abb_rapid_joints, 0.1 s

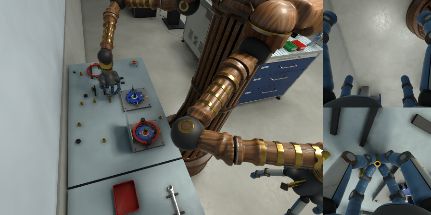R joints 57 81 -116 114 70 -70 -86, 566 -263 880, 0 0 -100, -85 52 0, 15, tips 0 -17 179, 18 0 179, 0 17 179, -16 0 179. L joints 16 75 82 126 -82 -106 -20, 212 687 1111, 0 0 -100, 50 -87 0, 195, tips 0 110 179, 110 0 179, 0 -110 179, -110 0 179. Torso joints 423. Base. Camera 744 600 1763, -37 -53 -77, -87 48 9
T_ROB_R: MoveAbsJ [56.9,81.3,-116.0,114.4,70.2,-70.3,-85.7], vmax, fine, tool0;
T_ROB_R: g_MoveTo 15.0;
T_ROB_R: Set_thumb [0.0,-17.1,178.7];
T_ROB_R: Set_index [18.3,-0.1,178.9];
T_ROB_R: Set_middle [0.2,17.5,179.3];
T_ROB_R: Set_ring [-16.4,-0.3,179.1];
T_ROB_L: MoveAbsJ [15.8,74.6,81.6,126.5,-82.0,-105.8,-20.2], vmax, fine, tool0;
T_ROB_L: g_MoveTo 195.4;
T_ROB_L: Set_thumb [0.0,109.8,178.8];
T_ROB_L: Set_index [109.8,0.0,178.8];
T_ROB_L: Set_middle [0.0,-109.8,178.8];
T_ROB_L: Set_ring [-109.8,0.0,178.8];
Set_torso [423.1];
Set_base [0.0,0.0,0.0];

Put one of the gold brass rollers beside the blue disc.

T_ROB_R: MoveAbsJ [56.9,81.3,-116.0,114.3,70.2,-70.4,-85.5], vmax, fine, tool0;
T_ROB_R: g_MoveTo 0.0;
T_ROB_R: Set_thumb [0.0,-13.3,178.7];
T_ROB_R: Set_index [13.3,-0.1,178.9];
T_ROB_R: Set_middle [0.2,12.6,179.2];
T_ROB_R: Set_ring [-10.4,-0.3,179.1];
Set_base [0.0,0.2,0.0];
